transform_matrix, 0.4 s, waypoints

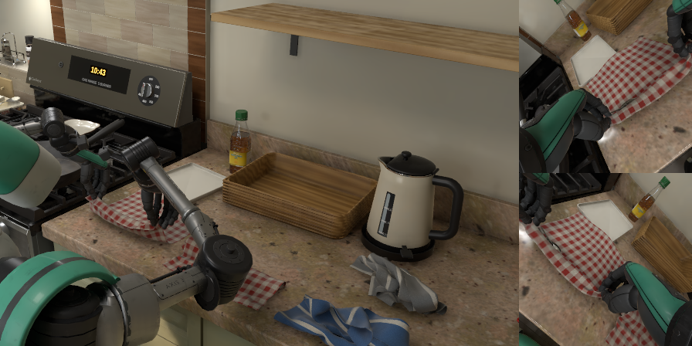R 525 56 973, -16 2 -99, 97 17 -16, 0, tips 14 50 120, 22 58 126, 4 57 125, -13 53 122, -28 54 109. L 534 270 974, -17 -2 -99, -97 18 16, 0, tips 17 -48 121, 21 -59 126, 4 -53 123, -12 -52 122, -28 -53 109. Base. Camera -308 -752 1638, 77 48 -42, 54 -84 4
right matrix: -0.166 0.972 -0.164 0.525 0.985 0.172 0.022 0.056 0.049 -0.158 -0.986 0.973; gripper: 0.000; thumb: 0.014 0.050 0.120; index: 0.022 0.058 0.126; middle: 0.004 0.057 0.125; ring: -0.013 0.053 0.122; little: -0.028 0.054 0.109
left matrix: -0.175 -0.970 -0.166 0.534 -0.983 0.182 -0.024 0.270 0.053 0.159 -0.986 0.974; gripper: 0.000; thumb: 0.017 -0.048 0.121; index: 0.021 -0.059 0.126; middle: 0.004 -0.053 0.123; ring: -0.012 -0.052 0.122; little: -0.028 -0.053 0.109
base: 0.000 0.000 0.000

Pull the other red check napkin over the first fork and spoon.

right matrix: -0.165 0.969 -0.186 0.531 0.985 0.171 0.015 0.056 0.047 -0.181 -0.982 0.974; thumb: 0.018 0.067 0.111; index: 0.020 0.041 0.119; middle: 0.004 0.051 0.122; little: -0.028 0.055 0.109
left matrix: -0.175 -0.967 -0.184 0.539 -0.983 0.181 -0.017 0.271 0.050 0.178 -0.983 0.974; thumb: 0.019 -0.067 0.110; index: 0.020 -0.041 0.119; middle: 0.005 -0.049 0.121; little: -0.027 -0.053 0.109
